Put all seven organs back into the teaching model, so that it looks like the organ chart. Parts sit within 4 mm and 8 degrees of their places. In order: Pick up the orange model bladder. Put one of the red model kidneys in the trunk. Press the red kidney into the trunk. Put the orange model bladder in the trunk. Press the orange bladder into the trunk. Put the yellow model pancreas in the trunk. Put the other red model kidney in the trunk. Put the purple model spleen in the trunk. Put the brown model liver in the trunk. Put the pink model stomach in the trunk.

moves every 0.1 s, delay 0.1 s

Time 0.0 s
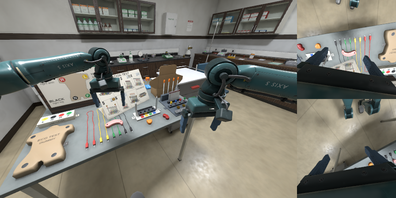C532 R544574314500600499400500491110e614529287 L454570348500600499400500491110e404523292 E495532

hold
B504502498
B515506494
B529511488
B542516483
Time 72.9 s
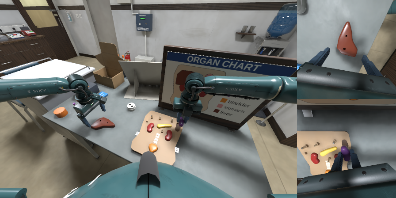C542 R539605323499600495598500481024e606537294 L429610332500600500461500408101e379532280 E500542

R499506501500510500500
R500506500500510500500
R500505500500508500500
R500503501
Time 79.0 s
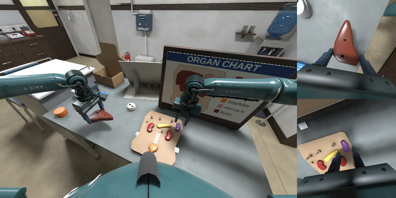C542 R538606322498600495590500455040e607538293 L432604331500600500462500407081e379531280 E500542

R511481492501503500536 L535493502500498500500e519491521
R515478489501504500500 L544498503500498500500e526492527
R520476486501506499500 L554501504500498500500e535495533
R523475484501506499500 L562502504500497500500e542497535
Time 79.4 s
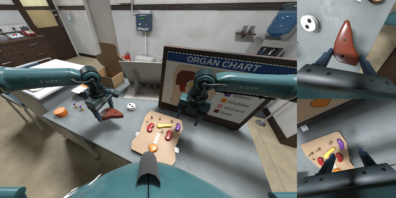C542 R544597319498600497587500451076e611535289 L447601332499600499464499407081e386528288 E500542

R523475483501506499500 L566502504500497500500e547499534
R523475483501506499500 L566502504500497499500e551501531
R522475484501506499500 L564502504500498499500e552501526
R521478485501506499500 L561501503501498499500
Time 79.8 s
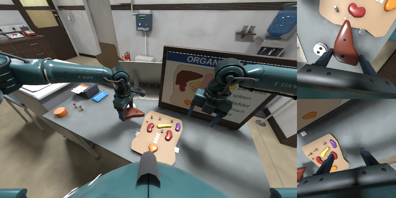C542 R553586311499600499582500443080e620531278 L475602334499600499469499405081e406528302 E500542

R517483488500504499500 L553501503501498499500
R511489493500503499500 L543502503500498499500
R504494497500501500500 L533503503500498500500
L524503502
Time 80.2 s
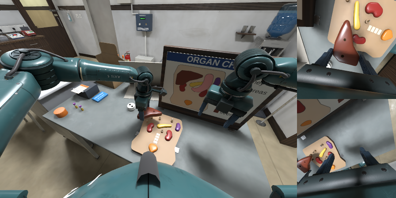C542 R560580307500600500579500438080e624530270 L496603335500600499471499404081e426529310 E500542

L516503501
L509503500
L505504501
L504504501
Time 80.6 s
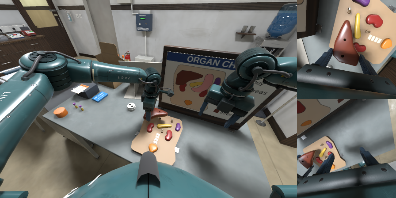C542 R560580307499600500579500439080e625530269 L502605336499600499472499404081e433531311 E500542

L504505500500499500500
L503505500
L501506500
L500505500
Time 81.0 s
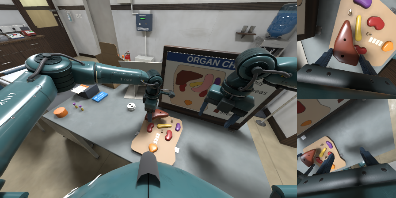C542 R560580307499600500579500439080e625530269 L503607336499600499473499404081e435532311 E500542

L500503500
hold
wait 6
L499500500
L499502500
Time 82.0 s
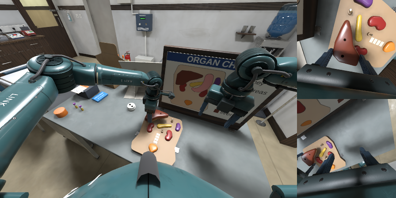C542 R560580307499600500579500439080e625530269 L503608336499600499473499404081e435533311 E500542

L500504500
L500505500
L500506500
L500506500
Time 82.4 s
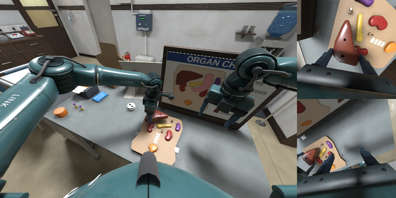C542 R560580307499600500579500439080e625530269 L503610336499600499473499404081e435534311 E500542

L500506500
L500505500
L500505500
L500505500
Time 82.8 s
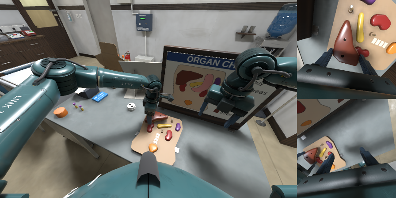C542 R560580307499600500579500439080e625530269 L503613336499600499473499404081e436535312 E500542

L500505500
L500503500
hold
hold
L500500500
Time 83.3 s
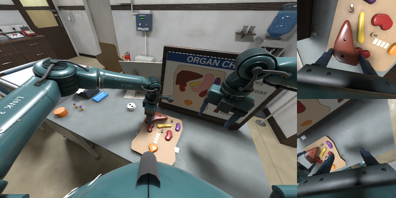C542 R560580307499600500579500439080e625530269 L503614336499600500473500404081e436536312 E500542

hold
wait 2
R496500502500495500500 L500500500500500500510
R491500504500488500500 L500499500500500500509
R485500507500481500500 L500495500
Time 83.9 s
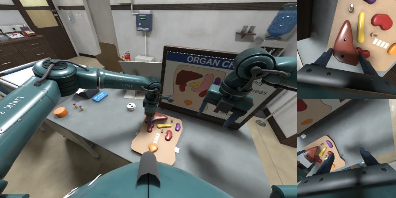C542 R558580308499600500582500443080e624530270 L503614336499600500473499404088e436536312 E500542

R481500508500476499500 L500490500
R479499509500473499500 L500486500
R478499510500472500500 L500484500
R478499510500471500500 L500483499
